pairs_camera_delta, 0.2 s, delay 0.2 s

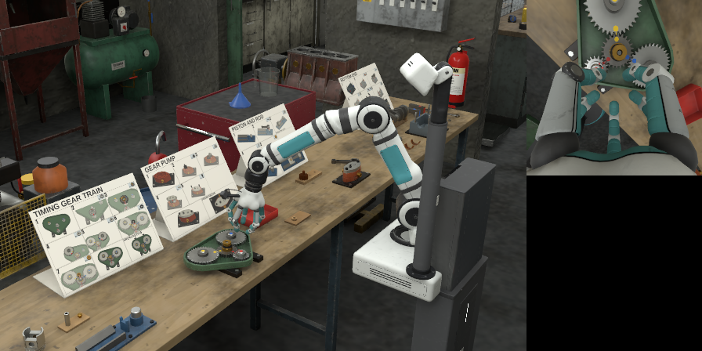R -70 175 2315, -23 87 43, 57 -24 79, 51, tips 0 -33 146, 32 -10 146, 20 27 146, -20 27 146, -31 -10 146. Base. Camera 1247, 0 -91 -41

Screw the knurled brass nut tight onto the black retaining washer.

position x=+57 y=-31 z=-15 rotation rx=+2.3 ry=-5.4 rz=+14.4 grip=+1 thumb thumb_x=+0 thumb_y=+0 thumb_z=+0 index index_x=+0 index_y=+0 index_z=+0 middle middle_x=+0 middle_y=+0 middle_z=+0 ring ring_x=-1 ring_y=+1 ring_z=+0 little little_x=+0 little_y=-1 little_z=+0 | base forward=+0 left=+0 turn_left=+0.0
